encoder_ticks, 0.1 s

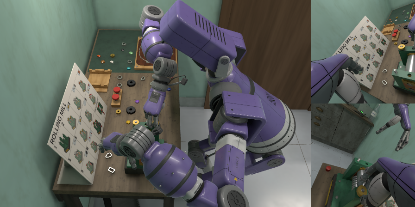R joints 141 23 -92 132 74 -55 53, 340 104 191, 2 5 -100, 40 92 6, 14, tips 6 33 123, 25 61 125, 6 63 125, -10 43 56. L joints 134 84 -72 113 108 -79 -7, 448 310 273, 0 0 -100, -77 64 0, 96, tips 15 12 123, 21 -106 124, 4 -106 125, -13 -107 122. Torso joints 313. Base. Camera 314 819 1095, 2 -67 -74, -100 -3 -1
3652,2314,1006,3555,2891,1421,2651,14,6,33,123,25,61,125,6,63,125,-10,43,56,3569,3002,1234,3330,3272,1152,1967,96,15,12,123,21,-106,124,4,-106,125,-13,-107,122,313,0,0,2048

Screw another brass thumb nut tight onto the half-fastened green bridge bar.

3647,2319,1008,3553,2901,1431,2623,0,27,65,108,21,47,119,5,49,119,-10,43,56,3569,3002,1234,3330,3272,1152,1967,96,15,12,123,21,-106,124,4,-106,125,-13,-107,122,313,0,0,2048
